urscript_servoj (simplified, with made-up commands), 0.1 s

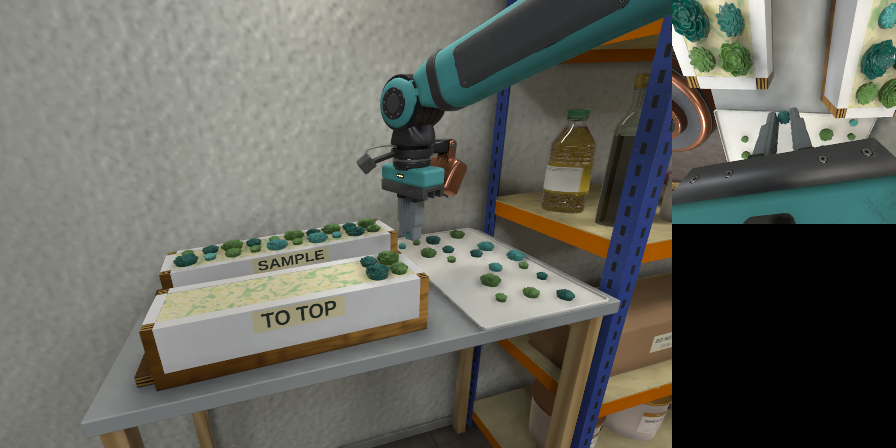R joints -22 11 98 0 71 95, 706 256 117, 0 0 -100, 96 28 0, 17. Camera 184 507 334, 92 -20 -33, -23 -97 -5
servoj([-0.3786, 0.1930, 1.7128, -0.0029, 1.2319, 1.6629])
rq_move(215)

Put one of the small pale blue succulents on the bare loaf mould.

servoj([-0.4640, 0.1670, 1.7114, -0.0036, 1.2610, 1.7877])
rq_move(221)
